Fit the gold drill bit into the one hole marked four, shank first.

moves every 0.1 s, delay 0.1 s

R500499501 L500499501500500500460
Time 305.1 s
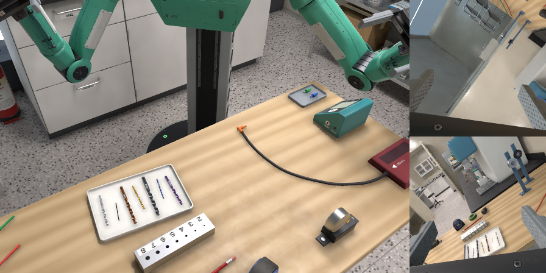C542 R403586434541507409415539465110e392667520 L591585416409506460539542418110e631651498

L501492498499502499460
L502480494498504498460
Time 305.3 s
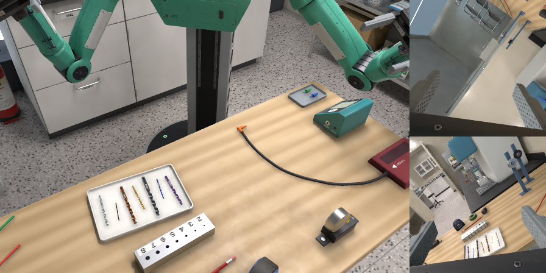C542 R403586434541507409415539465110e392667520 L591585416409506460539542418084e631651498

R499500501 L501465487496509495476
L498452480493515492500e531435463
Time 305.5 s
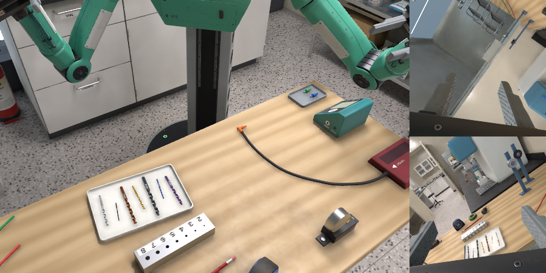C542 R403586434541507409415539465110e392667520 L591580414407507463536540416050e633648494

L492451476492517491500e535421468
L487464479492515492500e523431474
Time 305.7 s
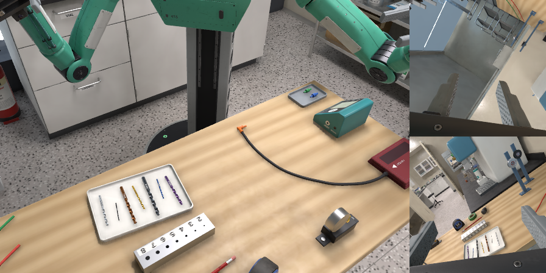C542 R403586434541507409415539465110e392667520 L590569408404512475527533410050e639635486

L482475483493514493500e505450470
R499499502 L474482482492515493500e485467456
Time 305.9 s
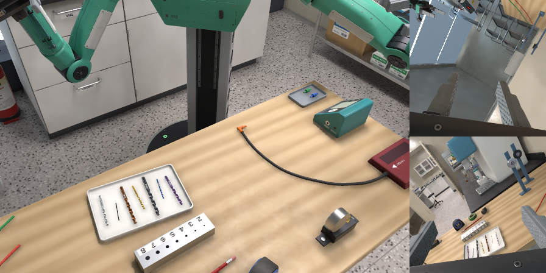C542 R403586434541507409415539465110e392667521 L587563404403517485519526405050e645620481

L459491478491518491500
L445502477490520489500
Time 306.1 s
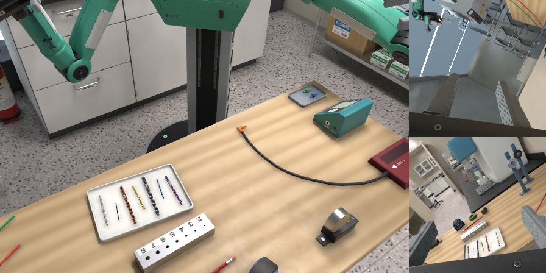C542 R403586434541507409415539465110e392667521 L582560400402521496509520402050e643612473

L437513480490521489500
L435523484491520490500
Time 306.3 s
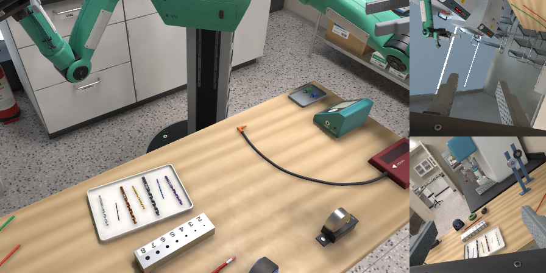C542 R403586433541507409415539465110e392667521 L570561394405529509495513401050e634609460

R500499503 L437530486491518491500
L440534488491517491500e462493472
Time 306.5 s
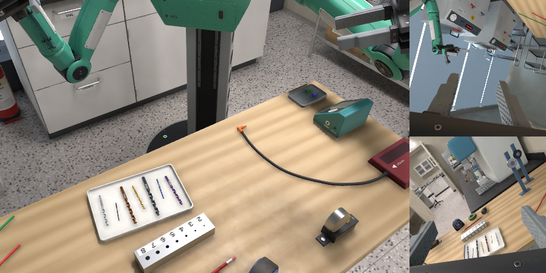C542 R403586434541507409415539465110e392667520 L556567391409536520481508402050e624608450

L442538490492516491500e466492477
L443541491493515492500e468491480
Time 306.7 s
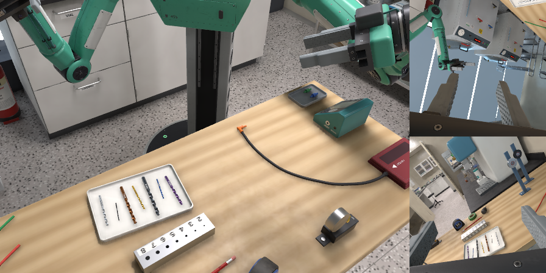C542 R403587434541507409415539465110e392667521 L544574388415544529469503405050e615607444

L443544491493514492500e464496482
L446544492493514493500e459500483
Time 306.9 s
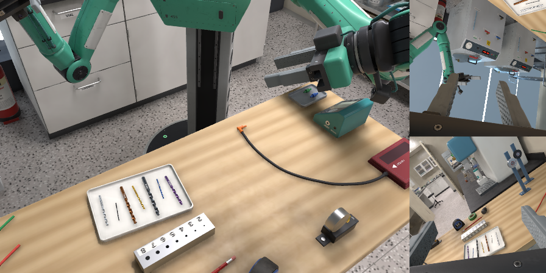C542 R403586434541507409415539465110e392667521 L532584386421550536459501409050e608605439

L446546494493514493500e459496483
L448547495493514493500e459493485
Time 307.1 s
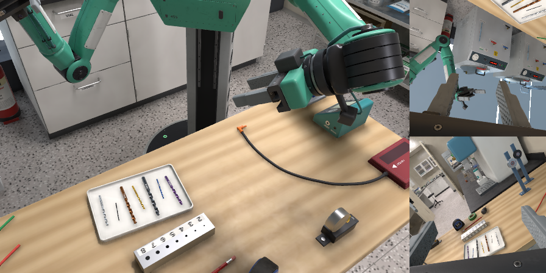C542 R403586434541507409415539465110e392667521 L520593384428555542450499414050e600605435

L450548495493513492500
L450549496493513492500
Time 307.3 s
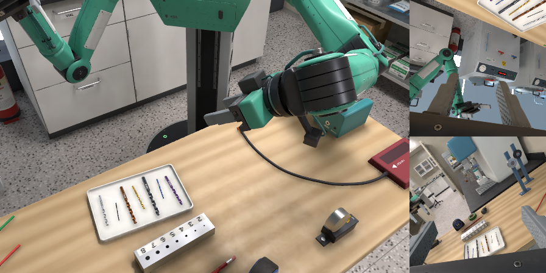C542 R403586434541507409415539465110e392667521 L509603382435561546441498419050e592603432

L451550497492513493500
L452551498492514493500
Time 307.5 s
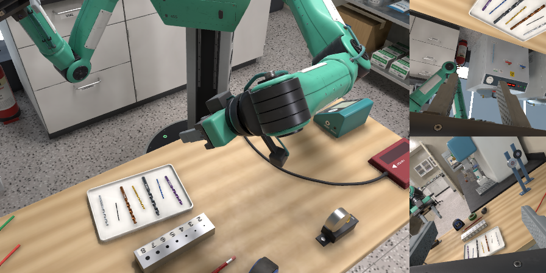C542 R403586434541507409415539465110e392667521 L498614381443566549433497426050e581603430

L454552499493514493500
L457551500493514492500
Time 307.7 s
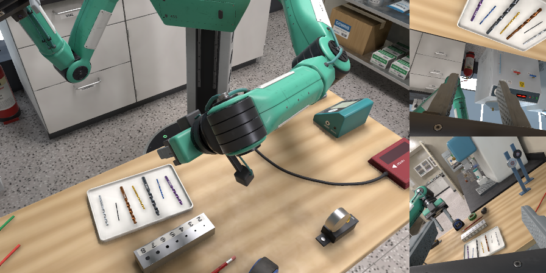C542 R403587434541507409415539465110e392667521 L488625381452571551425497433050e570603428

L462547501493513493500
L469539501493511494500
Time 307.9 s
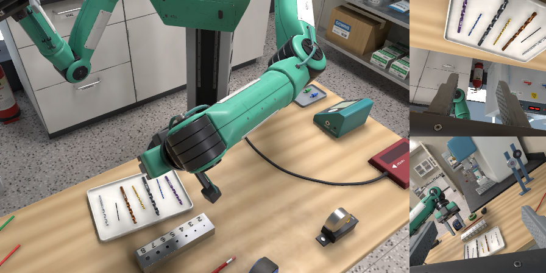C542 R403587434541507409415539465110e392667521 L479636380461576552419499442050e557602428

L480528502495508496500
L490515502497505497500
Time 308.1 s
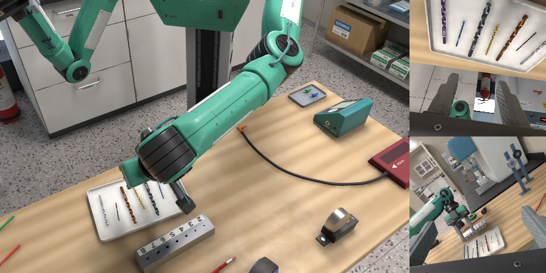C542 R402587434541507409415539465110e392667521 L472644381468579552415500448050e544601429

L498506501
hold
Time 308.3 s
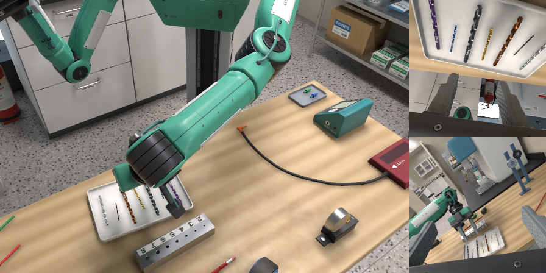C542 R403587434541507409415539465110e392667521 L470647381471581552413501451050e538600431

hold
hold
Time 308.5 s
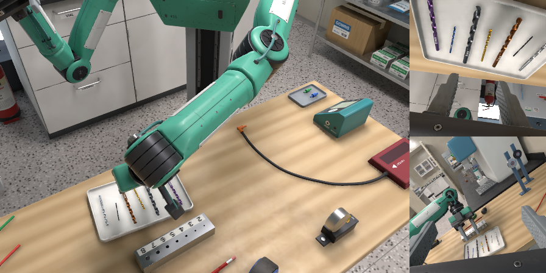C542 R403587434541507409415539465110e392667521 L470647380471581551413501451050e537599431

L501499503
L501500503499500500466
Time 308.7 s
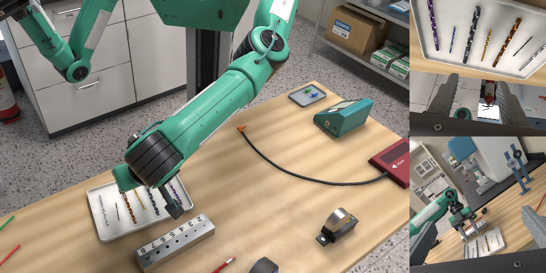C542 R403587434541507409415539465110e392667521 L470647380471581551413501451050e537599431

L500506502
L498515501498500499500
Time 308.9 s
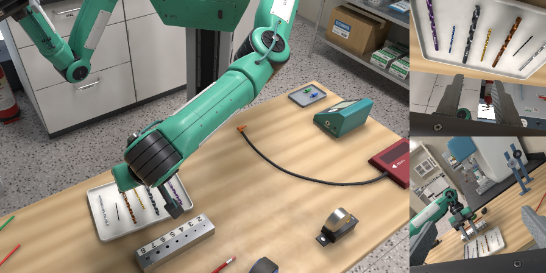C542 R403587434541507409415539465110e392667521 L470648381471581551413500451026e538600431

L497524502498499499500
L497528502497499499500
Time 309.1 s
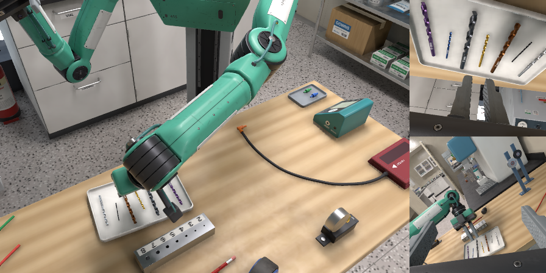C542 R403587434541507409415539465110e392667521 L469652380472582550413500451016e536601431

L500524502497499499500
L500516502
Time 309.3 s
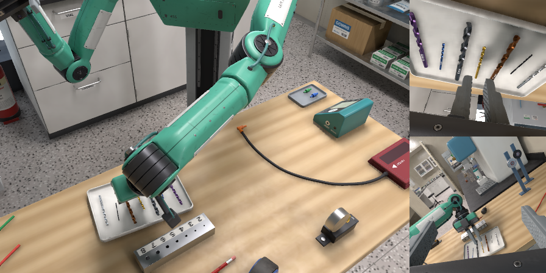C542 R403587434541507409415539465110e392667521 L468658381472583548414500450016e535603432

L502507502
L501501502499500500500
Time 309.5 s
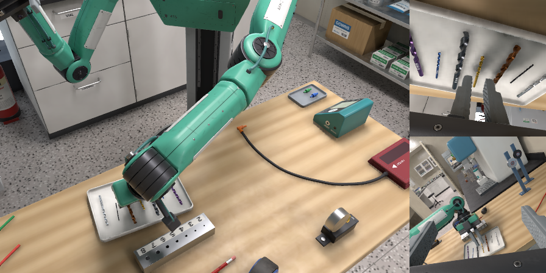C542 R403587434541507409415539465110e392667521 L468661381472584547414500449016e534605433

hold
hold
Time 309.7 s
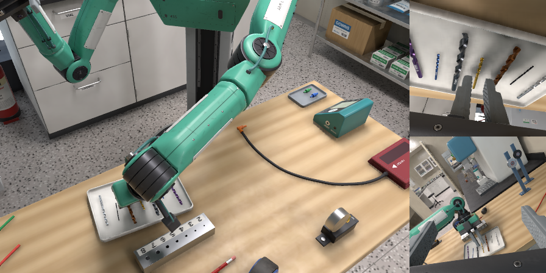C542 R403587434541507409415539465110e392667521 L468661380472584547414500449016e534605433

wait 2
L502500502
L503502502
L503503503
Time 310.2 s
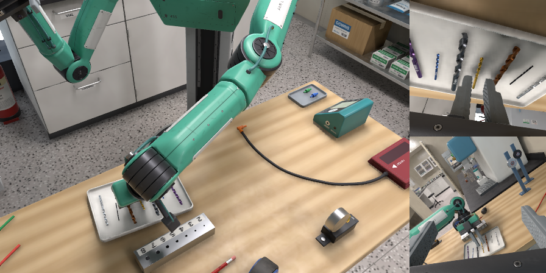C542 R403587434541507409415539465110e392667521 L468661380472584547414500449016e534605433

L502503503
L502503502
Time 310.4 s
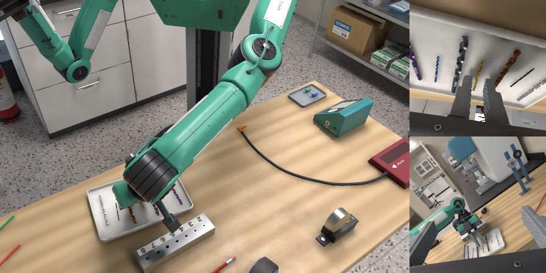C542 R403587434541507409415539465110e392667521 L468662380472584547414500449016e534605433

L502502502
L502502503
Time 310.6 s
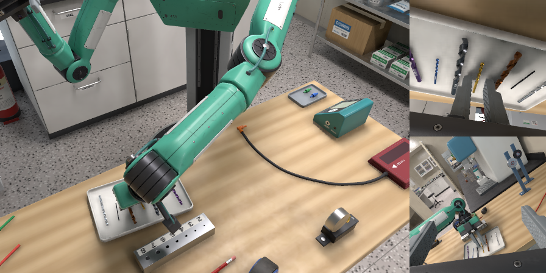C542 R403587434541507409415539465110e392667521 L468663380472584547414500449016e534606433

L501502503
L502499502
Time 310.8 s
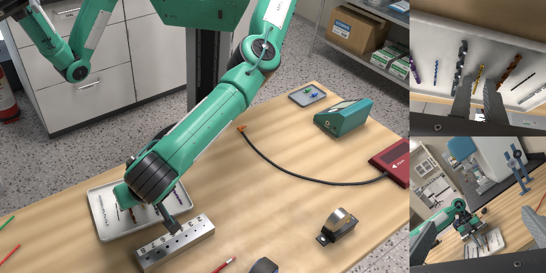C542 R403587434541507409415539465110e392667521 L468664381472584547414500449016e534606433

hold
hold
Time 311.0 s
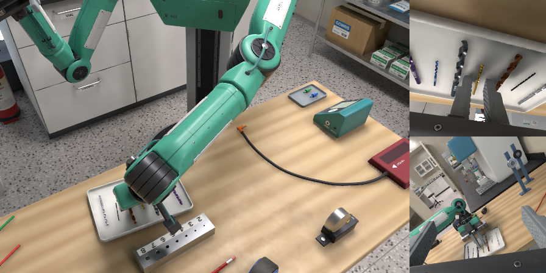C542 R403586434541507409415539465110e392667521 L468664381472584547414500450016e534606433

hold
hold
hold
L501499503500500500484
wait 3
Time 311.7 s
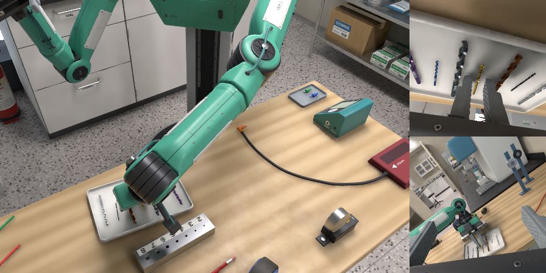C542 R403587434541507409415539465110e392667521 L468664381472584547414500449016e534606433

L502499502
hold
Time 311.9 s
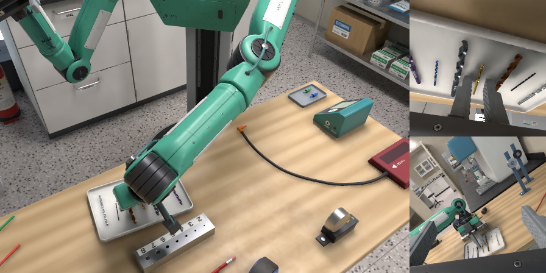C542 R403587434541507409415539465110e392667521 L468664381472584547414500449014e534606433

hold
hold
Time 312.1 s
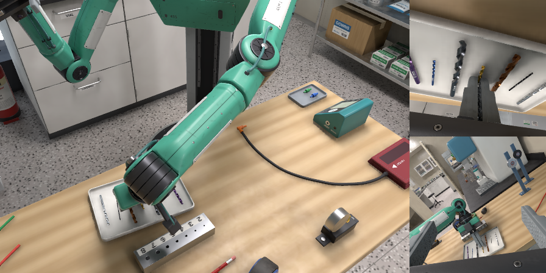C542 R403587434541507409415539465110e392667521 L468664380473584547414500450002e533606433

hold
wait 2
L501496502
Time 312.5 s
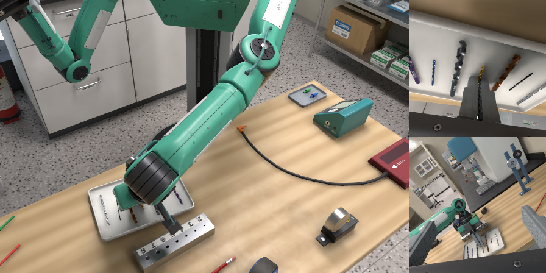C542 R403587434541507409415539465110e392667521 L468664380472584547414500450002e533606433

L501493501
L502486499
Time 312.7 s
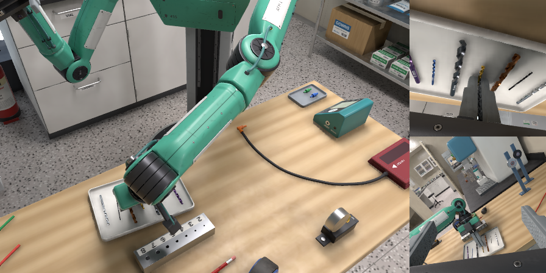C542 R403587434541507409415539465110e392667521 L468663380472584547414500449002e533605433

L503481498
L503478498
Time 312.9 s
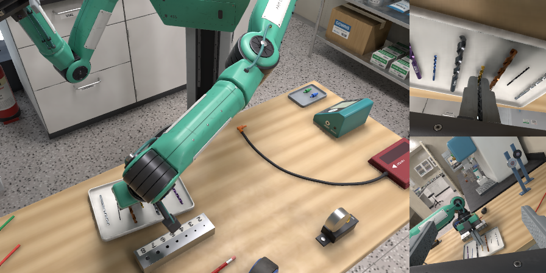C542 R403587434541507409415539465110e392667521 L469660379472584547414500449002e533604433

L503480499
L503484499
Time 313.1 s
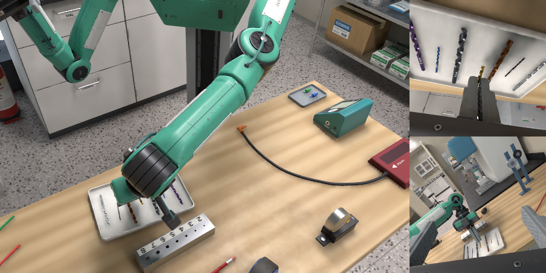C542 R403587434541507409415539465110e392667521 L469656379473584547414500450002e532601433

L502489500
hold
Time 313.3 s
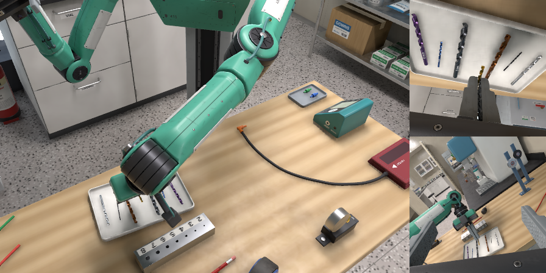C542 R403587434541507409415539465110e392667521 L469653378473584547414500450002e532599433

hold
hold
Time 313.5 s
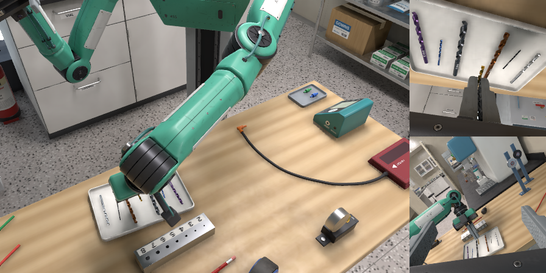C542 R403587434541507409415539465110e392667521 L469653378473584547414500450002e531598433

hold
L505495500496499497500
L508492496492498494500
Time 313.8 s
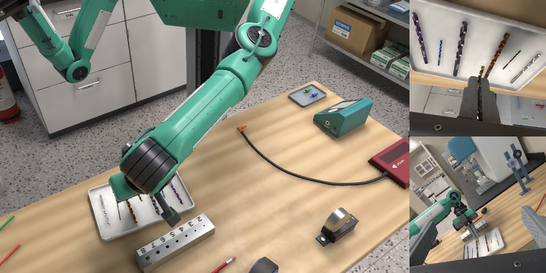C542 R403587434541507409415539465110e392667521 L469653378473584547414500450002e531598433

L514488491487497490500
L518485488483497487500
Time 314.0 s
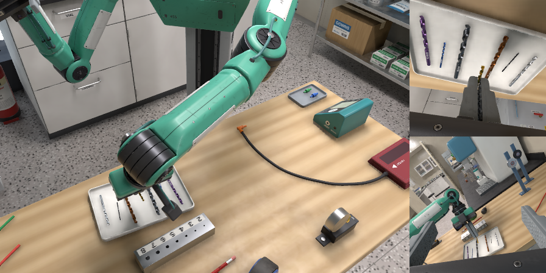C542 R403587434541507409415539465110e392667521 L471651376477589540415502448002e536599431

L520483485481497485500
L521484484480496484500
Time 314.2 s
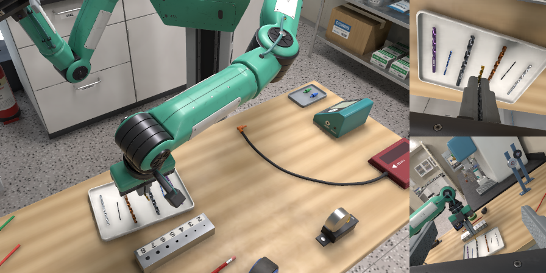C542 R403587434541507409415539465110e392667521 L474648373486595527416503446002e542598429

L521487483480496484500
L521489484480496484500
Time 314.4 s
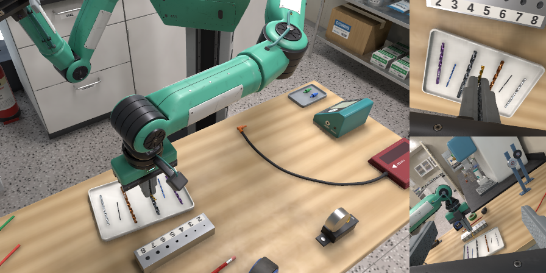C542 R403587434541507409415539465110e392667521 L478645369497599513418505443002e546594428

L521491484480496484500
L520493485480496484500
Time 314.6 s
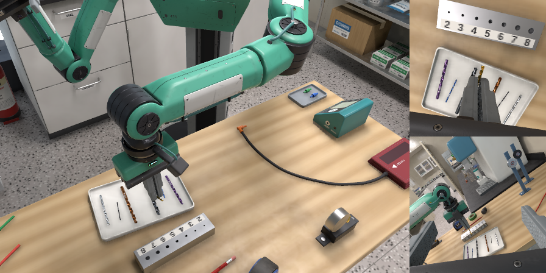C542 R403587434541507409415539465110e392667521 L483643366509600499421506439002e549592427

L519495485480496485500
L518497486480497485500
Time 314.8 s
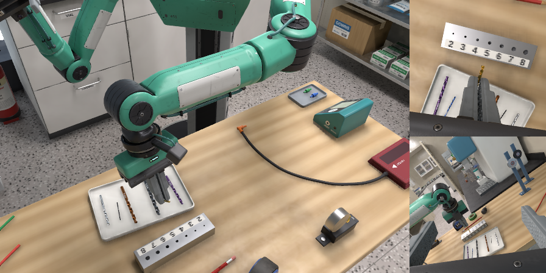C542 R403587434541507409415539465110e392667521 L487642362521597485423507436002e550589427

L516500488481497484500
L515501489480496484500
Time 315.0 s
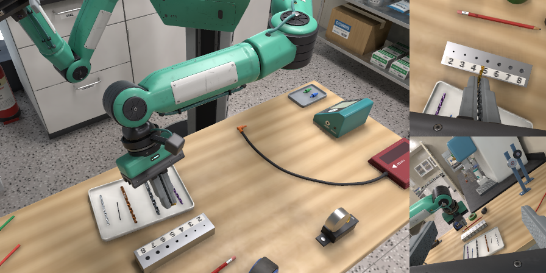C542 R403587434541507409415539465110e392667521 L490642359532591472425506434003e551588427

L512503490480496484500
L512505492480496484500
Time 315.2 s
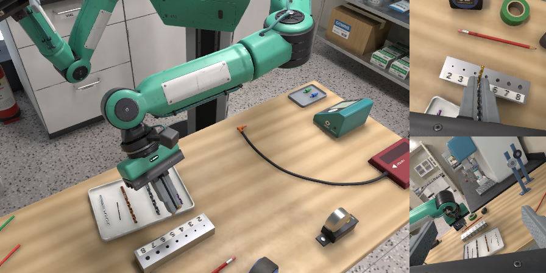C542 R403587434541507409415539465110e392667521 L493643357543582461428505430003e549587427

L509507495481497485500
L507507497484497488500
